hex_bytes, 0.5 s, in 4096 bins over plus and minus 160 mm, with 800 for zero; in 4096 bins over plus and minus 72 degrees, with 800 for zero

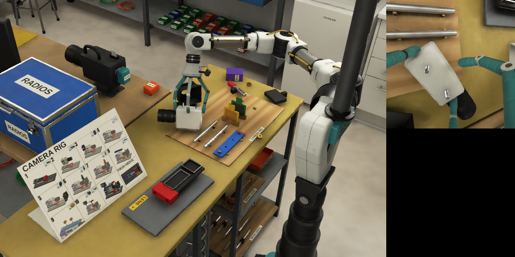R -9 1186 1550, -7 87 -49, -92 -24 -30, 89, tips 0 -64 199, 19 11 196, -55 39 199. Base. Camera 1300, 0 64 77, 100 -1 0

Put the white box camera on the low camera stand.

93B8C876B8A26E67FC9B48008507F57B17DA7E184C79D7DC800800800
